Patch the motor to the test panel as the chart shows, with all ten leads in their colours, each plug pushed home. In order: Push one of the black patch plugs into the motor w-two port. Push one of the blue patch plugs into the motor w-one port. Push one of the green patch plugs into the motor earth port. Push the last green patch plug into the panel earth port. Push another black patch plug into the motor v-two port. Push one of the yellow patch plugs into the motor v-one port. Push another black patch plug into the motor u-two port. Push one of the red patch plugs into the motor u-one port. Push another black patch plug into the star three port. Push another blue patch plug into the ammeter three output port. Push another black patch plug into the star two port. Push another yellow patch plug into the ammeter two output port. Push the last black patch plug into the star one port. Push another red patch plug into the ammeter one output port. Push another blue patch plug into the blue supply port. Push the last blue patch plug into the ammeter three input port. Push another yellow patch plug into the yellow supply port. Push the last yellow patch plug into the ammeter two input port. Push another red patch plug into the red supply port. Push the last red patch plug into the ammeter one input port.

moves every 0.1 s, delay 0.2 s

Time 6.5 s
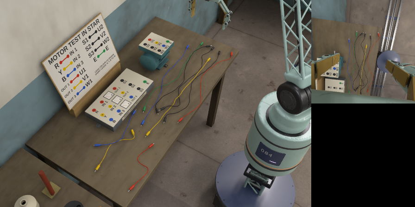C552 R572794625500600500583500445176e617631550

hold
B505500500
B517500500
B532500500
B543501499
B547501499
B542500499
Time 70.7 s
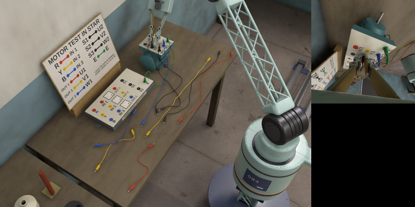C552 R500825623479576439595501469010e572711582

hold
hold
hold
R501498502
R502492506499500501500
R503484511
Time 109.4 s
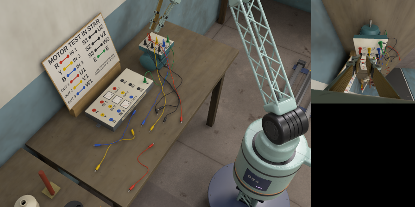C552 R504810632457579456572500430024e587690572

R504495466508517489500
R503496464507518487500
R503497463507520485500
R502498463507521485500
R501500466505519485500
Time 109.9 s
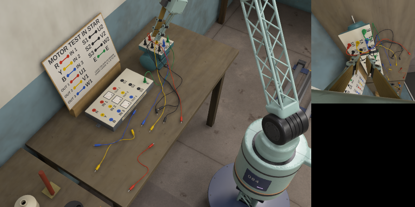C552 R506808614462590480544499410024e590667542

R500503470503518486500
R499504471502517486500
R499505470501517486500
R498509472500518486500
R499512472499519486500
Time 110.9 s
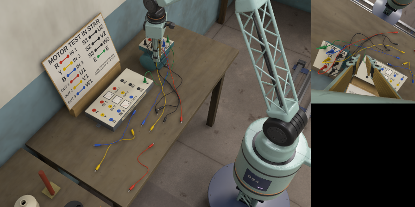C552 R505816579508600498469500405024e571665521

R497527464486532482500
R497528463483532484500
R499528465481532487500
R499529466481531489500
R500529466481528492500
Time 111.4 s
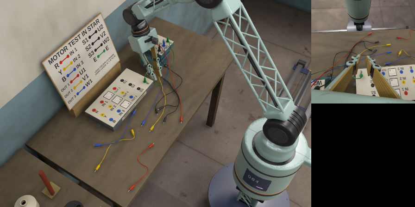C552 R504830559529589466422502438024e551683534

R500528466483525495500
R501528467486521498500
R501527468489516499500
R501525473492511500500
R501521480496506501500
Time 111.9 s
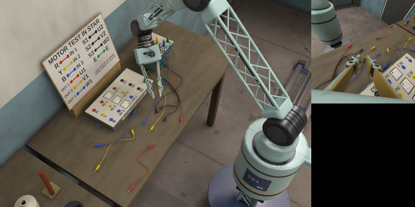C552 R504846541517572433403502477024e547696547

R501516489498503501500
R500511495
R499506499
hold
hold
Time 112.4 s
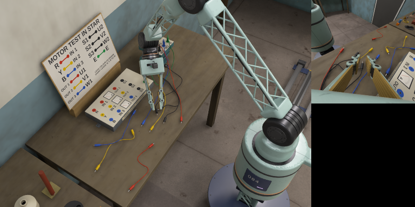C552 R504855533512568427401501485024e544700550

hold
hold
R500507502500500501492
R499513503
R499515502
R500512501
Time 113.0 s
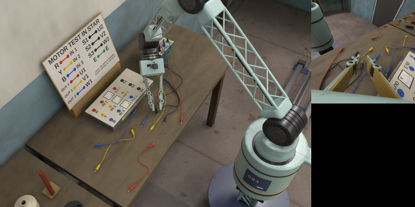C552 R504857533511568428401500485023e544702551

R500507504
R499503507
R499501509
R499501509
R499502507
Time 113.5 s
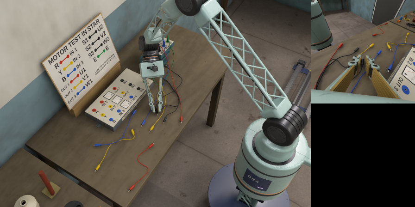C552 R504861536511568427401500485016e542705554

R498504504501500500484
hold
hold
hold
hold
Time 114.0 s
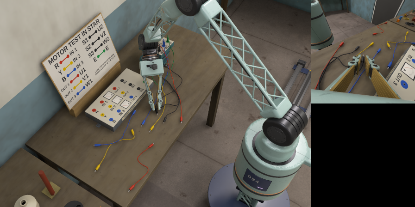C552 R504861538512568427401501485011e542706555

hold
hold
hold
R499497500
R498489502
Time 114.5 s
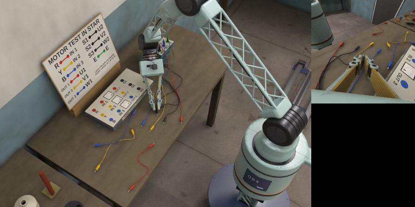C552 R504861538511568427401500485010e542706555

R496476506505501501500
R493468511509504501500
R491466513516507501500
R489470516521509502500
R488472516524510501500
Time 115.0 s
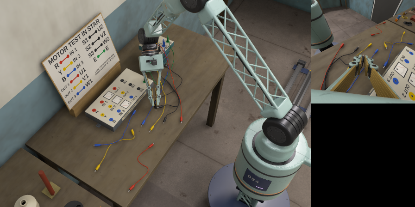C552 R501851542507575434401500490010e551692546

R487475516527512500500
R486476514529512499500
R487479512527511498500
R487482511524510496500
R487486510521509496500
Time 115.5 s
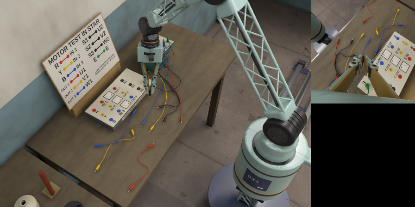C552 R495837550497596473401500511000e563669521

R492492505513505498500
R498498501
hold
hold
hold
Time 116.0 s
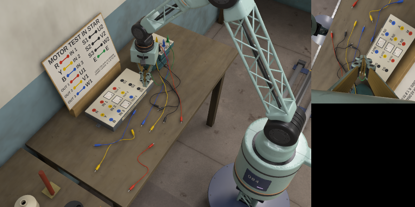C552 R491832553499600497402500521000e564665512

R502503497500500500524
R504506495499499500500
R506509494497496501500
R507510494494491501500
R508510495490485501500
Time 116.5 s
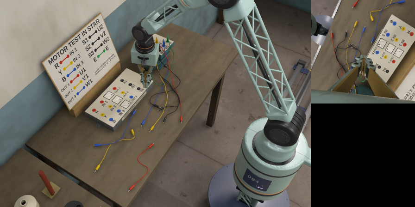C552 R492833552499600496402500520003e563666512

R508509496487480500500
R508509498483476499500
R506510498480471497500
R506513498479468494500
R505513497479468492500
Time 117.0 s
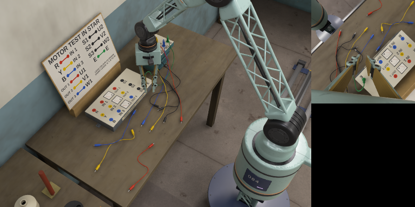C552 R496838549504597474401500484024e558674525

R504513497480469490500
R503514497482469487500
R502514496485470485500
R502515495488472485500
R502515494490475486500
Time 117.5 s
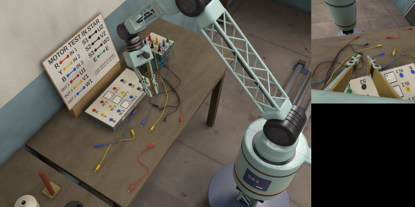C552 R498845548541580456427500431024e533701536

R503515493494483490500
R504515494497491494500
R504512496499496497500
R501510498
R501505499
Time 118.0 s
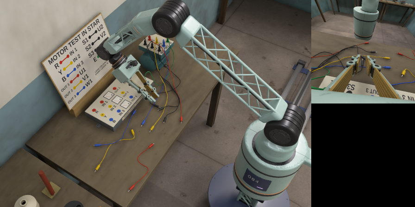C552 R500853545567564464453500412024e518718533

hold
hold
hold
hold
R499507500500500500494
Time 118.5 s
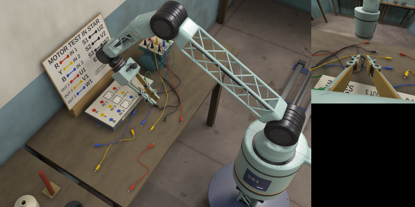C552 R500855544568564464453500412024e517718533

R499513500
R499515499500499500500
R500512499
R500509500
R501505501
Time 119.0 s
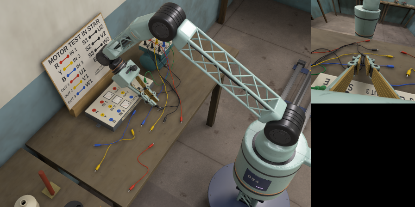C552 R500859544568564465454500411018e515722534

R500502500
R500501500500500501482
hold
R500499500
hold
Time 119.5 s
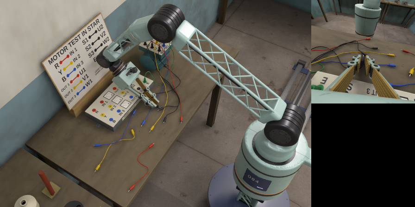C552 R500862544568564465454500411013e515723534

hold
hold
R500499500
R500494500
R499487501501501500500
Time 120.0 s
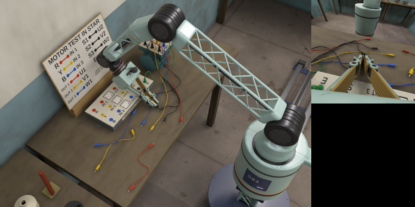C552 R500861544568564465454500411009e515723534

R497479505502504503500
R495474509503507506500
R494472512506513510500
R493473514509518513500
R494475514512520516500
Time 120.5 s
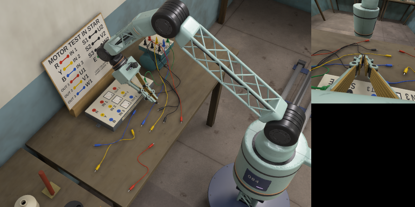C552 R498852547561570463447500415009e524710535

R495477512514522517500
R496479510517523516500
R496480510519524514500
R495480509521524513500
R493480507522523511500
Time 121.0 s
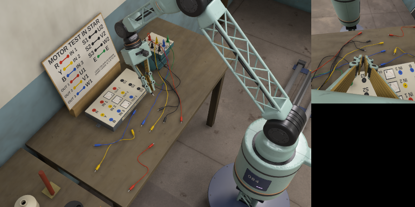C552 R495840554524591466418501443009e550682529

R492481504523523509500
R491485503521521506500
R492488502518518503500
R491491502516515501500
R491492502515514500500
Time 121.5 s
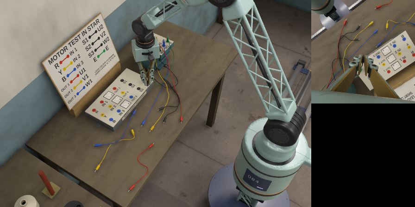C552 R492830557499600499401499483010e565664511

R490493502515514500500
R490495502514514499500
R490495502514515498500
R488497503515515497500
R486502503517516496500
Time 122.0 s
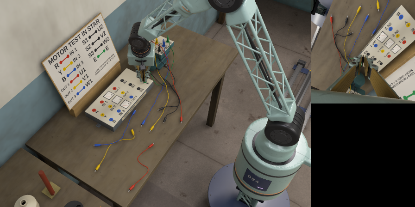C552 R487826558502597524401500511010e561663500

R484509504518518494500
R484514504518518493500
R487522502517517492500
R490528500515515493500
R493530500511510495500
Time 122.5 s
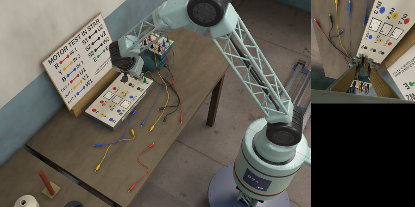C552 R479830560523586547410500543010e538678495

R497527500506505497500
R500520500503501499500
R500513500
hold
hold
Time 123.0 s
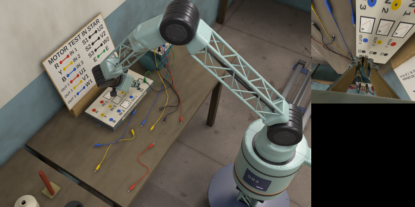C552 R477843560535576554416500555010e524691494

R501500500499500500500
hold
R500500500
hold
hold
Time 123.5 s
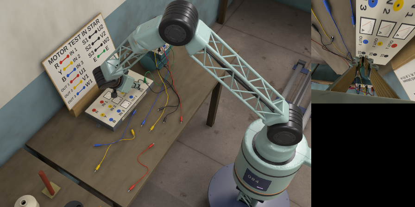C552 R477844560535577554416500554010e524691495

R500501500
R500504499
R499506499500500499500
R499507499
R500508500
R500509500
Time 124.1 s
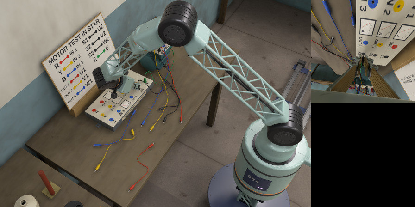C552 R477845559536576554416501554010e522693495

R500510500500500500500
R500512500
R500514500
R500516500
R500518501
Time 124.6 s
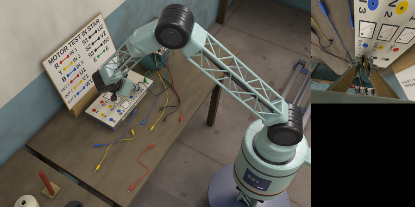C552 R477849559537575555416501555010e519696494

R501518501
R501514501
R500505501
R500498501
R500496501
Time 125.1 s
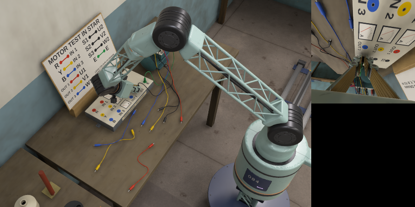C552 R477850559537574556416500555010e519697494

hold
hold
hold
R500500500500500500500
hold
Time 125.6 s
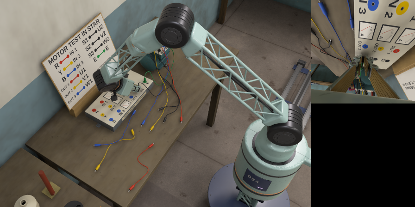C552 R477850559536577553416501555010e520695495

hold
R500500500500500500500
R500500500500500500514
hold
hold
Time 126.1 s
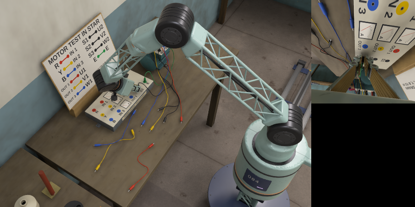C552 R477850559536577553416501555010e521695496

hold
hold
hold
R499498499
R497492495502500499500
R494484491
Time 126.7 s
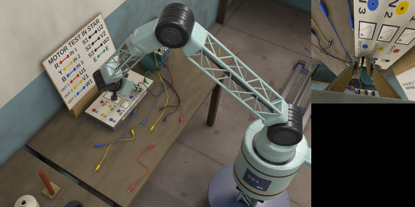C552 R477850559536577553416501555024e521694496

R491477486500499500500
R492472484496499502500
R497472483490499506500
R504477482483499510500
R510486478476498514500
